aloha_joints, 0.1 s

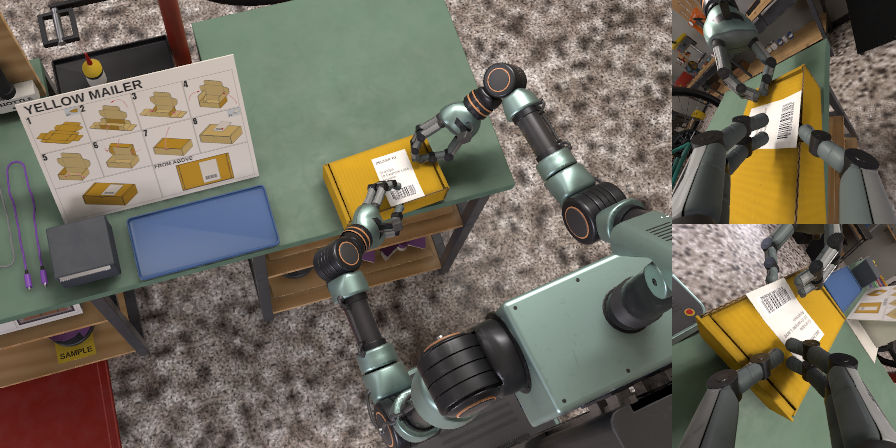R joints 31 -8 63 43 -96 -46, 548 5 923, -10 75 -65, 62 56 55, 1, tips 0 -9 144, 12 10 147, -12 9 147. L joints -7 8 104 63 -67 -23, 480 98 923, 43 -77 -47, -77 -4 -64, 32, tips 0 25 145, 12 -25 147, -12 -25 147. Torso joints 792. Base. Camera -38 529 2583, 29 -17 -94, -41 -91 4
[-0.115, 0.147, 1.814, 1.108, -1.162, -0.410, 0.26, 0.000, 0.025, 0.145, 0.012, -0.025, 0.147, -0.012, -0.025, 0.147, 0.533, -0.137, 1.105, 0.744, -1.672, -0.800, 0.01, 0.000, -0.009, 0.144, 0.012, 0.010, 0.147, -0.012, 0.009, 0.147, 0.792, 0.000, 0.000, 0.000]

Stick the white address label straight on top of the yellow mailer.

[-0.105, 0.144, 1.811, 1.103, -1.163, -0.406, 0.24, 0.000, 0.024, 0.145, 0.012, -0.025, 0.147, -0.012, -0.025, 0.147, 0.531, -0.136, 1.072, 0.733, -1.654, -0.812, 0.24, 0.000, -0.038, 0.152, 0.012, 0.009, 0.147, -0.012, 0.010, 0.147, 0.791, 0.000, 0.000, 0.000]
